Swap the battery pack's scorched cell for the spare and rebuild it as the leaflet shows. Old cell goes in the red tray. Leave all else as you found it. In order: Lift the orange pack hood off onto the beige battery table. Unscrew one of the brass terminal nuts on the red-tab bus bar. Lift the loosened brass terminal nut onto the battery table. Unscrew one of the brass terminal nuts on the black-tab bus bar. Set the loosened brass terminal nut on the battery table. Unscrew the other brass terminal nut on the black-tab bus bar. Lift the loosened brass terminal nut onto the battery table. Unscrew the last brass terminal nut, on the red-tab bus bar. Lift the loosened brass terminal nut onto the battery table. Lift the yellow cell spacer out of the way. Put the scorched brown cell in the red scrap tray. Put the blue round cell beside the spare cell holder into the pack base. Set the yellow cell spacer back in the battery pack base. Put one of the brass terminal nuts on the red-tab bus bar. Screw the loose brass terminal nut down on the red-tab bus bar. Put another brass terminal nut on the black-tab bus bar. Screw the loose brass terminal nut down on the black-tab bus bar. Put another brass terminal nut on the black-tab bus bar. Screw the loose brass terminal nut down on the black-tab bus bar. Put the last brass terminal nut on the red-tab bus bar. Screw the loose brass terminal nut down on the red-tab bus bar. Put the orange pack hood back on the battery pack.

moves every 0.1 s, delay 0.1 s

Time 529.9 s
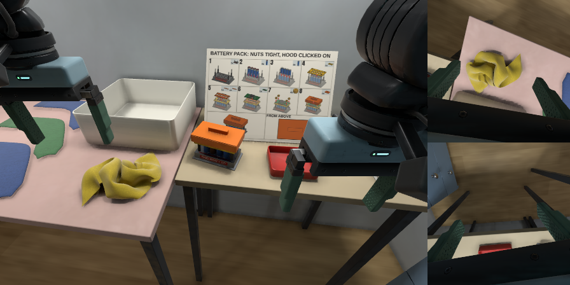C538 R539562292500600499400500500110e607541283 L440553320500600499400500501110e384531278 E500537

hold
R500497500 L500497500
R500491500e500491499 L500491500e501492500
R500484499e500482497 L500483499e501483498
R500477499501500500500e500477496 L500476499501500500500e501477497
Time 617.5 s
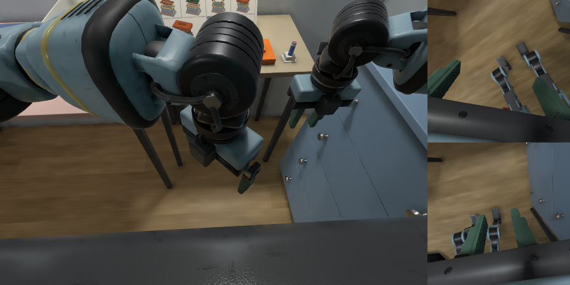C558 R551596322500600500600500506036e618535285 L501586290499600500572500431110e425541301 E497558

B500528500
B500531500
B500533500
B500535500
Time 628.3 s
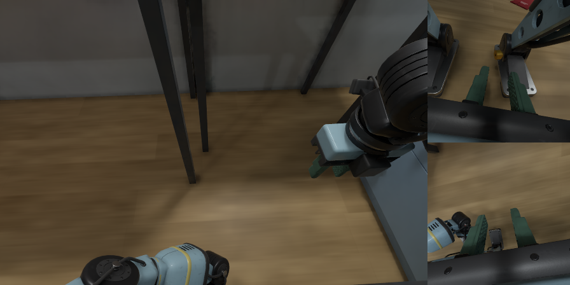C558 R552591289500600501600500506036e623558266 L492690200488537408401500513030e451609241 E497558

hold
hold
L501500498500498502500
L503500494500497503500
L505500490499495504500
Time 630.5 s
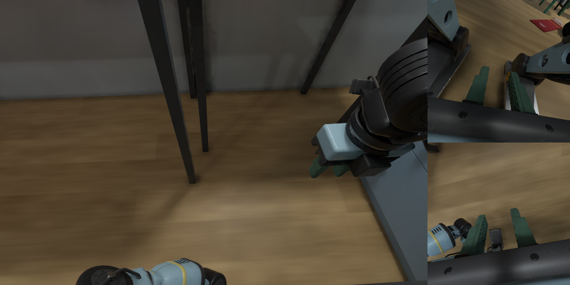C558 R552591289500600501600500506036e623558266 L498691189502534406402482491030e448611238 E497558

L499500497
L500500496
L500500494
L500500494
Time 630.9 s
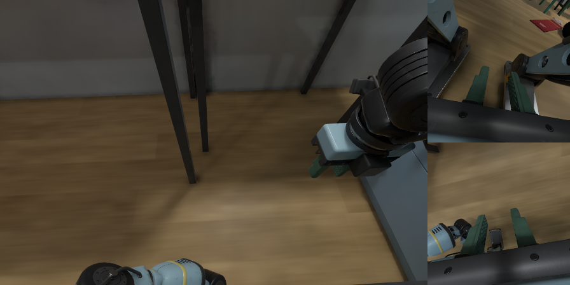C558 R552591289500600501600500506036e623558266 L498690188502534406402482491030e448611238 E497558

L500500495
L500500495e502499501
L500500495e503498503
L500500496e503499503
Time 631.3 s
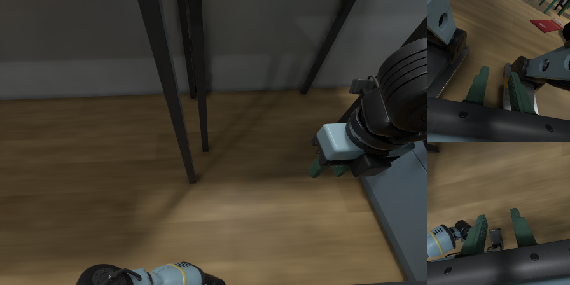C558 R552591289500600501600500506036e623558266 L498691185502534406402482491030e448611238 E497558

L500501497
hold
hold
L500501500
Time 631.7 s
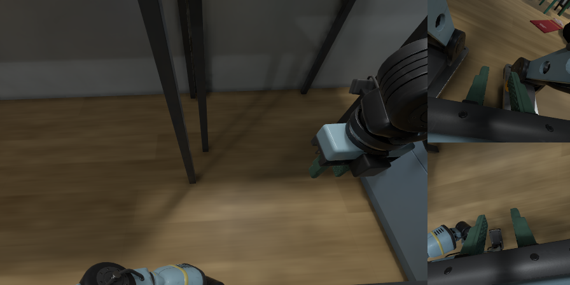C558 R552591289500600501600500506036e623558266 L498691184502534406402482491030e449611238 E497558

L500502499
hold
hold
L500501500
hold
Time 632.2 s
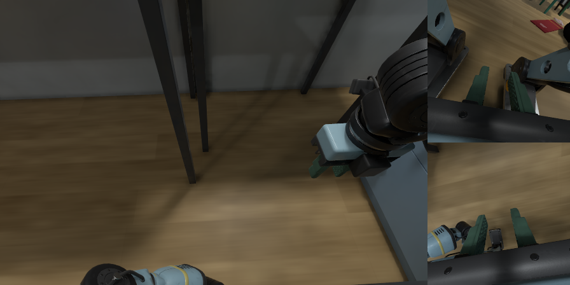C558 R552591289500600501600500506036e623558266 L498691183502534406402482491030e449611238 E497558

L500501499
L500500500
hold
hold
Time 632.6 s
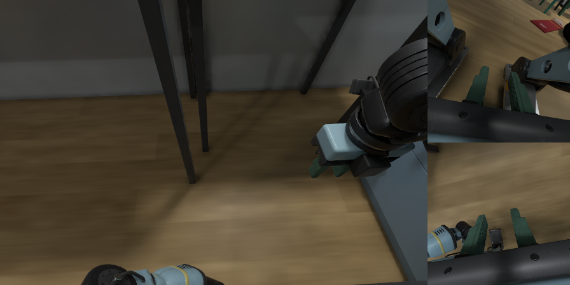C558 R552591289500600501600500506036e623558266 L498692184502534406402482491030e449611237 E497558

hold
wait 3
L501500500
hold
L500501499
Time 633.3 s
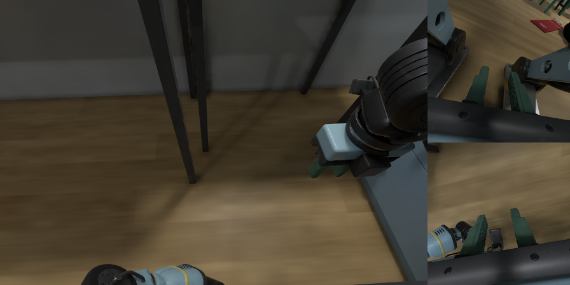C558 R552591289500600501600500506036e623558266 L498692184502534406402482491030e449611237 E497558

hold
L500500500
hold
hold
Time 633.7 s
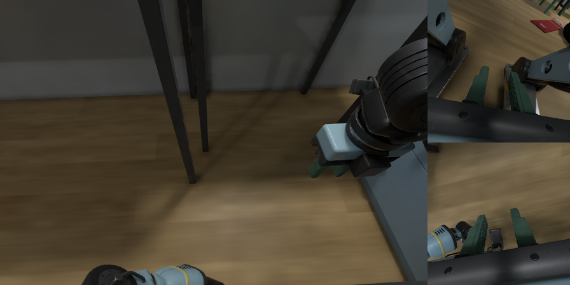C558 R552591289500600501600500506036e623558266 L498692183502534406402482491030e450611237 E497558

hold
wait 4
L500501501
hold
L499501502
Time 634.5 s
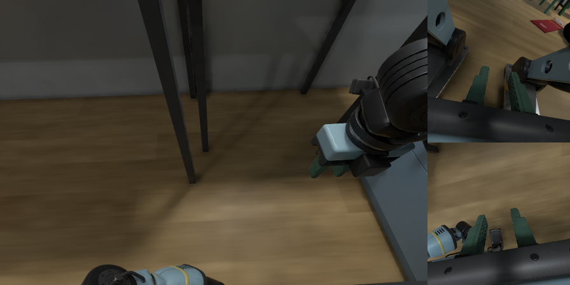C558 R552591289500600501600500506036e623558266 L498692183502534406402482491030e450611237 E497558

L499501502500501499500
L499501503501501498500
L499501503
L498501503500500498500
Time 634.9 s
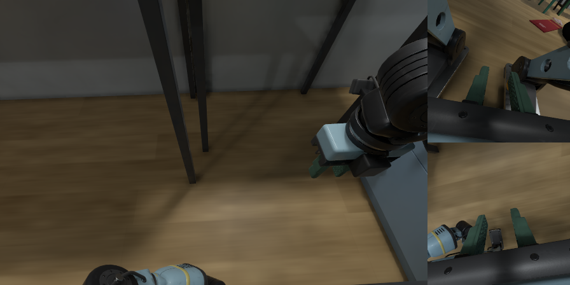C558 R552591289500600501600500506036e623558266 L498692184502534406402484492030e450611237 E497558

L498501503
L499501502500501499500
L500501502501501498500
L500500502
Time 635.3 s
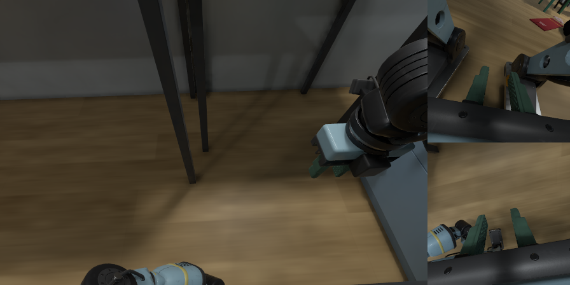C558 R552591289500600501600500506036e623558266 L497692185502534406401485492030e450611238 E497558

L499500503500500499500
L499500503500501499500
L499500502500501498500
L499501502
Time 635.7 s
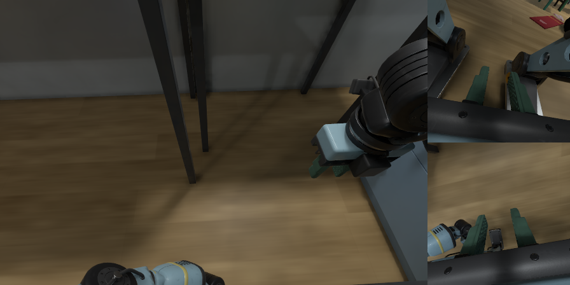C558 R552591289500600501600500506036e623558266 L497692186502534406401488493030e449611238 E497558

L499501502500500499500
L499499502500500499500
L499498502
L499496503
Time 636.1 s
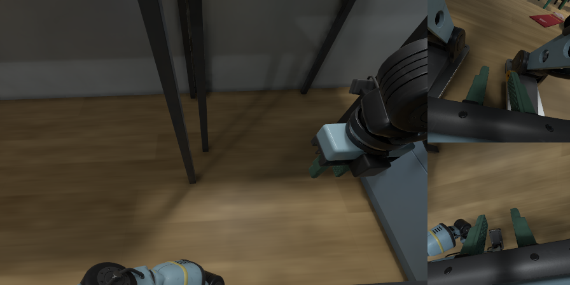C558 R552591289500600501600500506036e623558266 L497692187502534406401490494030e449611238 E497558

L499495502
L499496502
L500497501
hold
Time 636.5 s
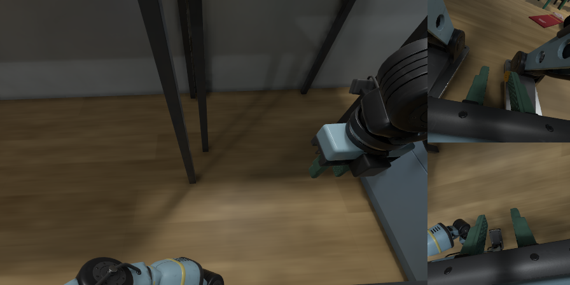C558 R552591289500600501600500506036e623558266 L496690188502534406401490494030e447610240 E497558

L500499500
hold
hold
hold
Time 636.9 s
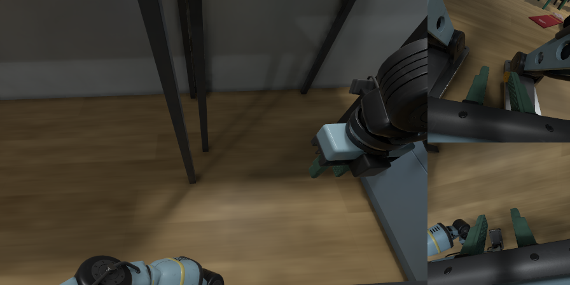C558 R552591289500600501600500506036e623558266 L496690188502534406401490494030e446610241 E497558

hold
L501501498500500502500
L502501497500499504500
L502501496499498504500
L501501496499498504500
L502501496500498505500
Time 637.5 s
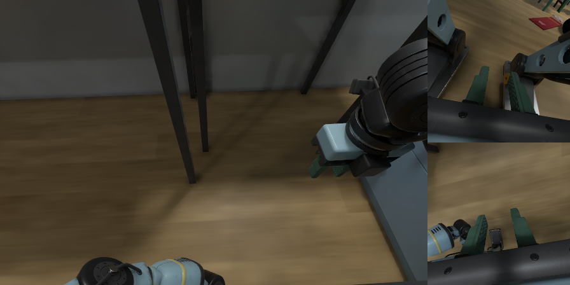C558 R552591289500600501600500506036e623558266 L497690187502534406401485492030e448610240 E497558

L502501496500499505500
L502501496499499504500
L501501496499499503500
L501501496
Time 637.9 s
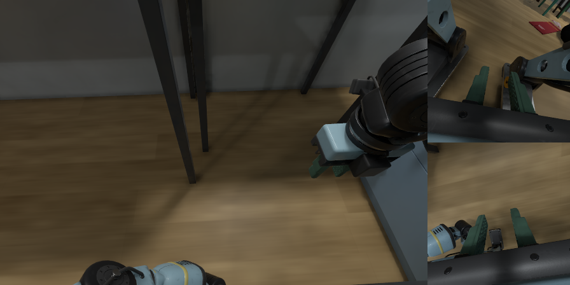C558 R552591289500600501600500506036e623558266 L498691186502533406403479490030e449611239 E497558

L501501496
L500501496
L500501497
L500501498
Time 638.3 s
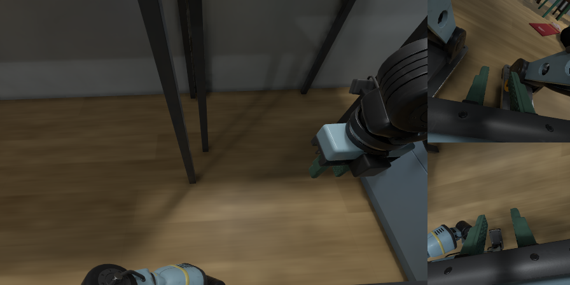C558 R552591289500600501600500506036e623558266 L498691184502533406403477490030e450611237 E497558

Le501498502
hold
L500501500
L500502500
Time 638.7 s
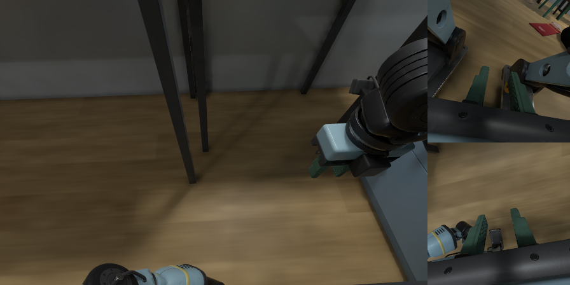C558 R552591289500600501600500506036e623558266 L498691183502533406403478490030e450611238 E497558

hold
L500501499
L500501499
L500501500
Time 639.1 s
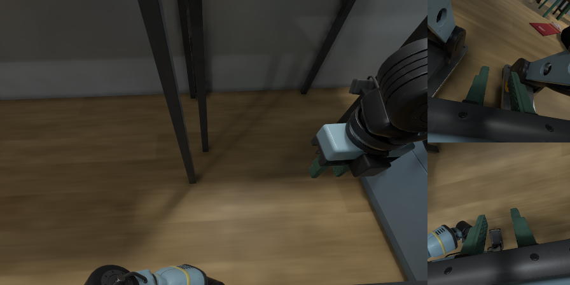C558 R552591289500600501600500506036e623558266 L498692183502533406403477490030e451611237 E497558

hold
L500502500
L500500500
hold
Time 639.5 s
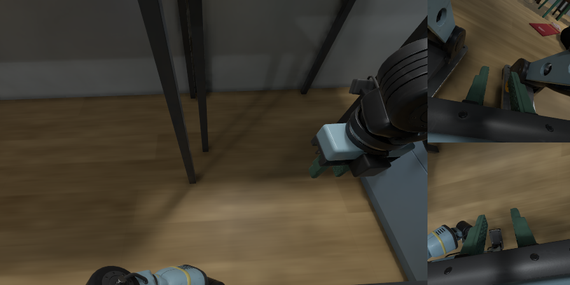C558 R552591289500600501600500506036e623558266 L498692183502533406403477490030e451611236 E497558

hold
hold
hold
hold
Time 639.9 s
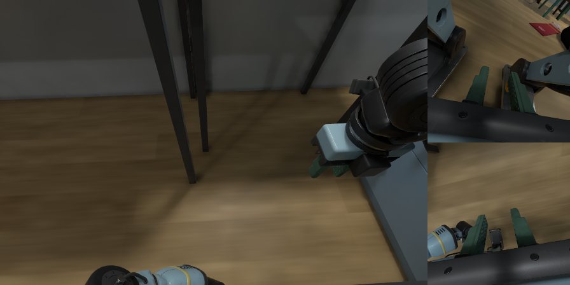C558 R552591289500600501600500506036e623558266 L498692183502533406403477490030e451611237 E497558

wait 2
L499501500
L499502500
hold
L499502501501500500500
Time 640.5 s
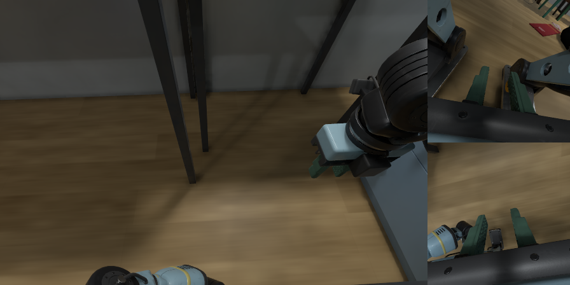C558 R552591289500600501600500506036e623558266 L498692183502533406403477490030e451611237 E497558

hold
hold
L499502502501500499500
L499502503501500498500
L498502503501501498500
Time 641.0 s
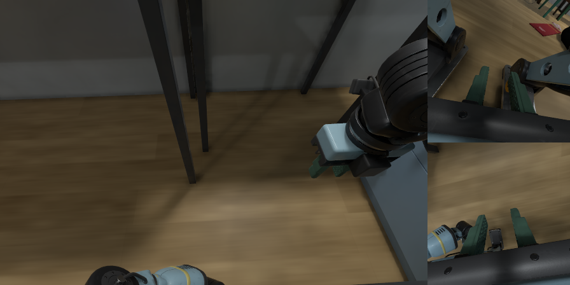C558 R552591289500600501600500506036e623558266 L498692183502533406403478490030e451611237 E497558

L498502503
L499502503501501499500
L499502502501500498500
L499502502502500498500
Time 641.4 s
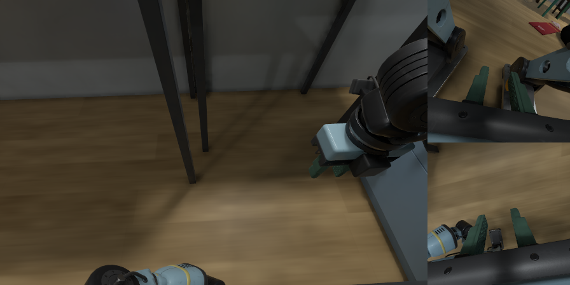C558 R552591289500600501600500506036e623558266 L498692184502533405402480491030e451611237 E497558

L498502502
L498502502501501498500
L498502502
L499502502501501498500
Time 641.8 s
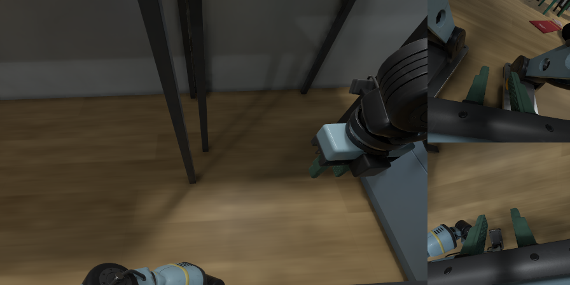C558 R552591289500600501600500506036e623558266 L498692185502533406402482491030e450611238 E497558

L499502502
L499502502501500498500
hold
L499501501501500499500
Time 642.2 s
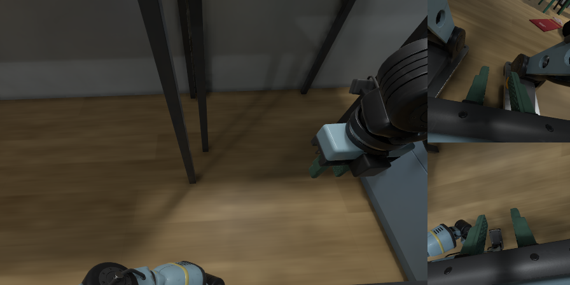C558 R552591289500600501600500506036e623558266 L497692186502534406402484492030e450611238 E497558

hold
hold
hold
L500501500500501499500
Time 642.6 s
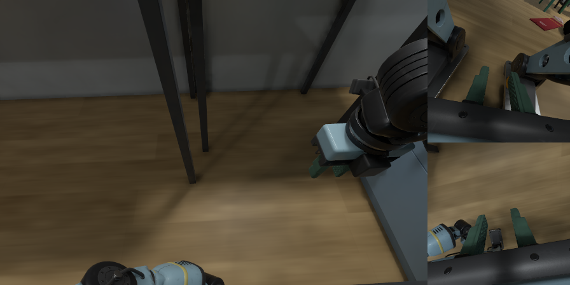C558 R552591289500600501600500506036e623558266 L497692186502534406402485492030e449611238 E497558

hold
L499501501501500499500
L499501501501500498500
L499501501501501498500
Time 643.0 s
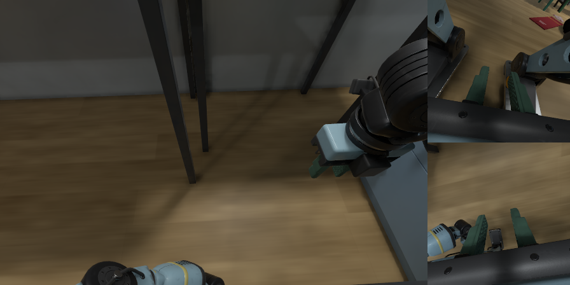C558 R552591289500600501600500506036e623558266 L497692186502535406401486493030e449611239 E497558

L500500501501501498500
L500501502501501498500
L500501502500501498500
L500500501500501498500
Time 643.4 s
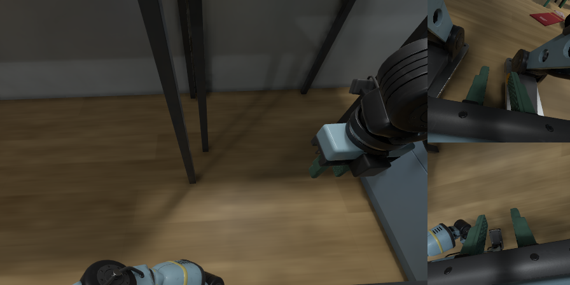C558 R552591289500600501600500506036e623558266 L497692187502536407401489494030e449611239 E497558

L499501501500501498500
hold
L500501500501500499500
hold
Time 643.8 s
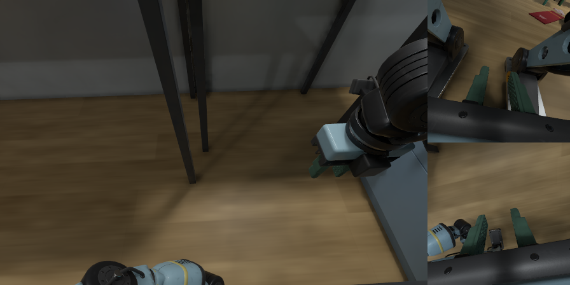C558 R552591289500600501600500506036e623558266 L496693187502536407400492495030e449611239 E497558

L500500501
hold
hold
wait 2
L500498500
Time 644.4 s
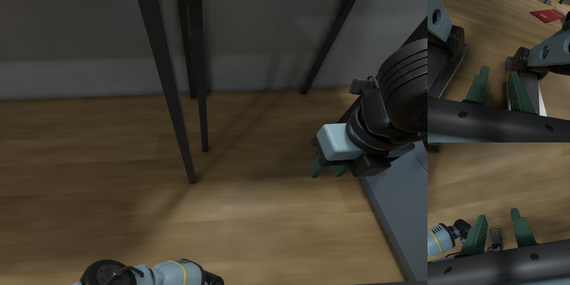C558 R552591289500600501600500506036e623558266 L496693187502536407400492495030e449611239 E497558

L500497501499500501500
L500496501499499503500
L501496500498497507500
L502498499498496511500
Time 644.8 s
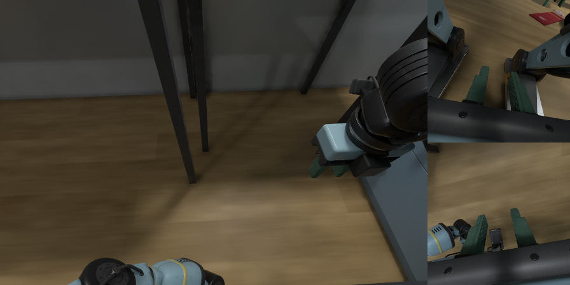C558 R552591289500600501600500506036e623558266 L497691188502535406401489494030e448610240 E497558

L503499498498496510500
L502499496498497506500
L501500495499499503500
L501501495
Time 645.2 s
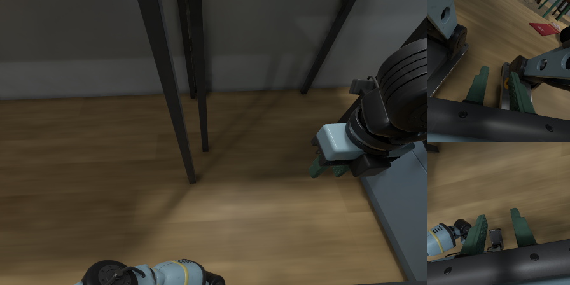C558 R552591289500600501600500506036e623558266 L497691187502533406403476489030e450611239 E497558

L501501495
L500501495
L500501496
L500501498
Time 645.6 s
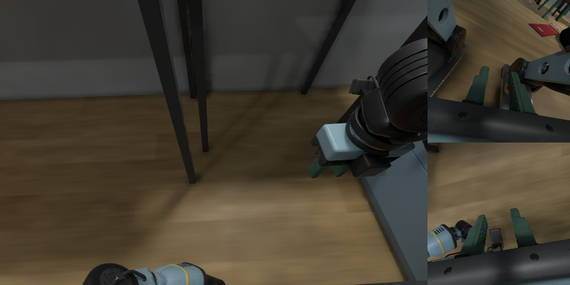C558 R552591289500600501600500506036e623558266 L498691184502533406403476490030e450611238 E497558

L500501499
L500501499
L500501499
L500501499
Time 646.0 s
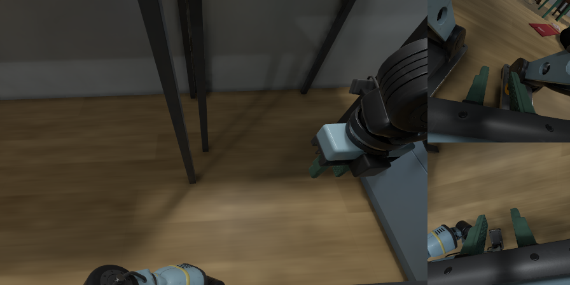C558 R552591289500600501600500506036e623558266 L498692184502533406403476490030e450611237 E497558

L500501500500500499500
L500502500501500498500
L500502500501501498500
L500500500500500500500
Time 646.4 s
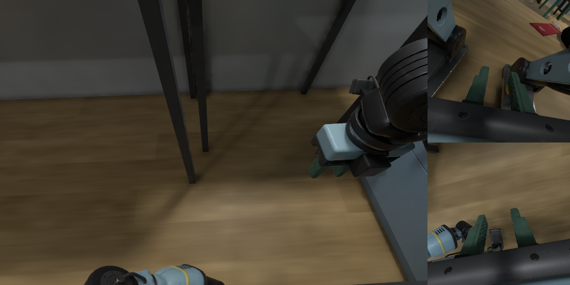C558 R552591289500600501600500506036e623558266 L498692183502533406403478490030e450611237 E497558

L500500500500500500500
hold
hold
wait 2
L499500501501500499500
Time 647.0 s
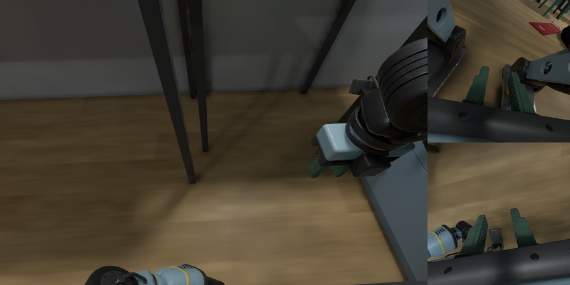C558 R552591289500600501600500506036e623558266 L498692183502533406403478490030e451611237 E497558

L499501501
hold
L500502500
L500502500500501499500
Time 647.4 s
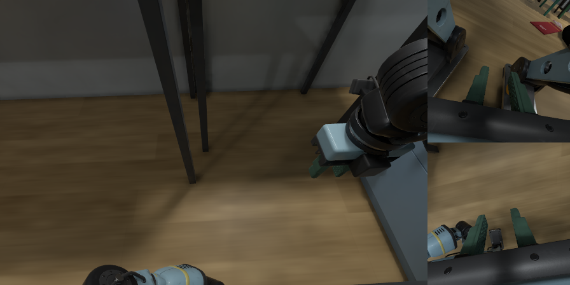C558 R552591289500600501600500506036e623558266 L498692184502534406403479490030e450611237 E497558

L499501501
hold
L499501502501500499500
L499501503501501498500
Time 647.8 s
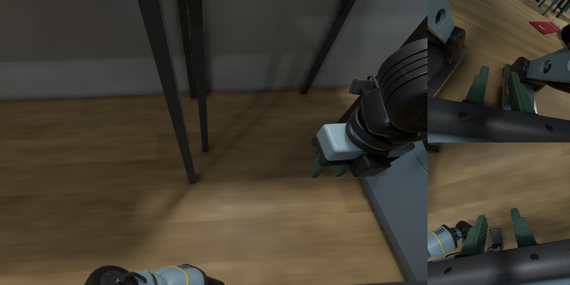C558 R552591289500600501600500506036e623558266 L498692184502533406402480491030e451611237 E497558

hold
L499502503501501499500
L499502504502501498500
L498501504
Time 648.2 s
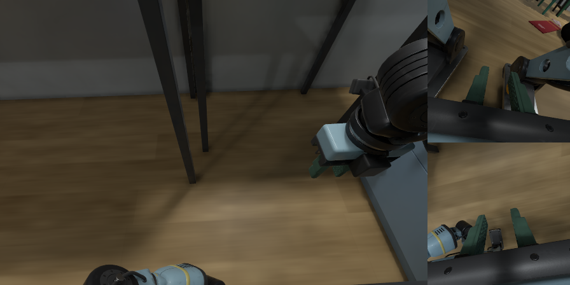C558 R552591289500600501600500506036e623558266 L498692184501533406402482492030e450611237 E497558

L498502504
L499502503501501498500
L499502503
L499502503501501498500
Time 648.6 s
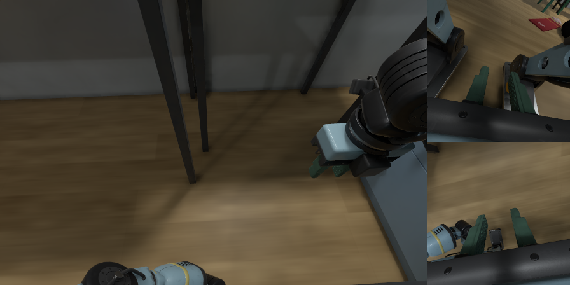C558 R552591289500600501600500506036e623558266 L497691185501534406402484493030e450611238 E497558

L499502503
L499502503502500498500
L499502503502500498500
L499502503501501498500
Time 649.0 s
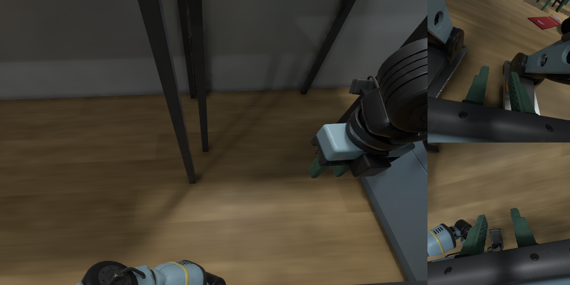C558 R552591289500600501600500506036e623558266 L497691186501535406401486494030e449611239 E497558

L499501502501501498500
L500501501501501498500
L500501502501501498500
L500502502
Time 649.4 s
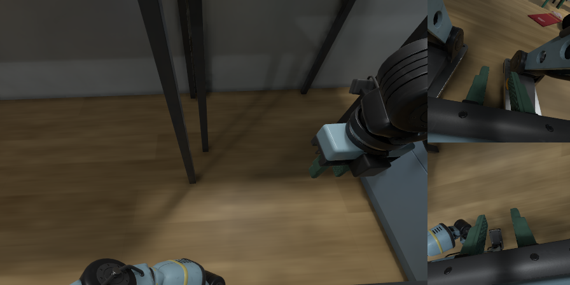C558 R552591289500600501600500506036e623558266 L497691187500535406401488495030e449610240 E497558

L499502502501500498500
L499501502
hold
hold
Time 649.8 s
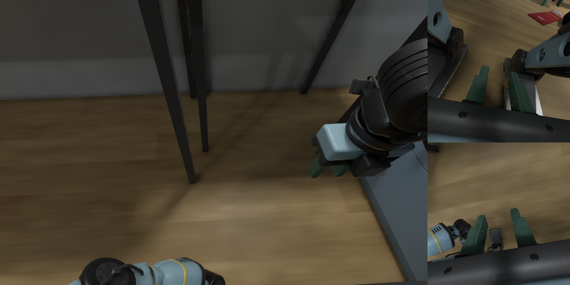C558 R552591289500600501600500506036e623558266 L496691188501536407401490496030e448610240 E497558

hold
hold
L500499500
L500498500500500501500
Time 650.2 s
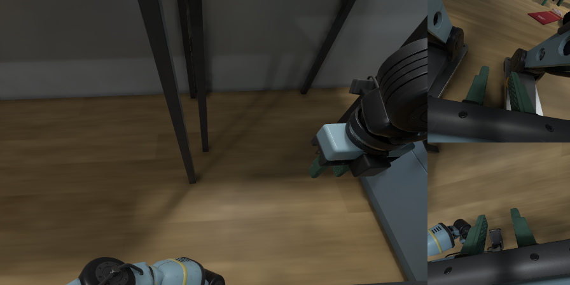C558 R552591289500600501600500506036e623558266 L496691188501536407401490496030e448610240 E497558

L501497500499499503500
L501499499499498506500
L502501498499496510500
L502502496499497509500
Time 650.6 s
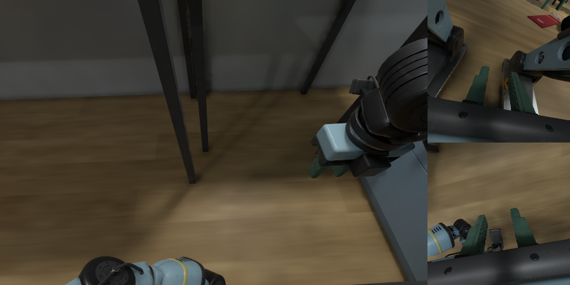C558 R552591289500600501600500506036e623558266 L496691188500535406402483494030e448610241 E497558

L501502495499498505500
L501501495500499502500
L501501496
L500502497
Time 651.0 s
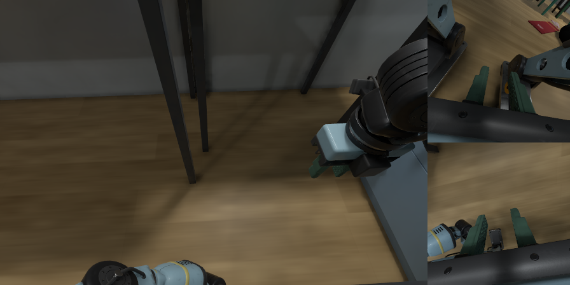C558 R552591289500600501600500506036e623558266 L497691186500534406403476491030e450611239 E497558

L500502498
L500502499
hold
L500501499
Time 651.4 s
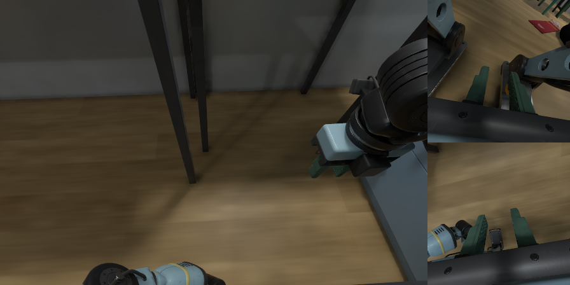C558 R552591289500600501600500506036e623558266 L497692185500535406403476491030e450611238 E497558

L500501499500501499500
L500502499500501497500
L500502500501501496500
L500500501500500501500
